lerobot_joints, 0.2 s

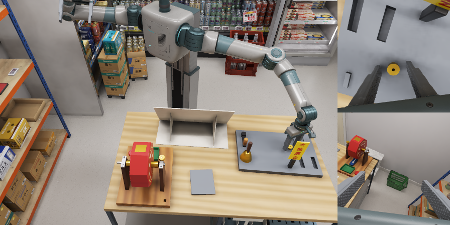R joints 91 53 -30 128 -86 89 23, 510 -196 611, 65 56 -51, 72 -66 20, 128. L joints 100 117 -119 63 -85 70 8, 72 913 43, 0 0 -100, 88 -48 0, 57. Torso joints 804. Base. Camera 1136 983 1216, -51 -47 -72, -65 76 -3
{"right_j1.pos": 91.5, "right_j2.pos": 53.2, "right_j3.pos": -30.0, "right_j4.pos": 127.7, "right_j5.pos": -86.1, "right_j6.pos": 89.0, "right_j7.pos": 23.0, "right_grip.pos": 100, "left_j1.pos": 99.9, "left_j2.pos": 116.6, "left_j3.pos": -119.1, "left_j4.pos": 62.6, "left_j5.pos": -84.6, "left_j6.pos": 69.8, "left_j7.pos": 7.6, "left_grip.pos": 45, "t1.pos": 804.3, "forward.pos": 0.0, "left.pos": 0.0, "turn_left.pos": 0.0}

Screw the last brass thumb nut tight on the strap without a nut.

{"right_j1.pos": 91.4, "right_j2.pos": 53.2, "right_j3.pos": -30.0, "right_j4.pos": 127.8, "right_j5.pos": -86.1, "right_j6.pos": 89.0, "right_j7.pos": 23.0, "right_grip.pos": 100, "left_j1.pos": 100.3, "left_j2.pos": 116.7, "left_j3.pos": -119.5, "left_j4.pos": 62.7, "left_j5.pos": -84.9, "left_j6.pos": 69.6, "left_j7.pos": 7.7, "left_grip.pos": 45, "t1.pos": 804.5, "forward.pos": 0.0, "left.pos": 0.1, "turn_left.pos": 0.0}
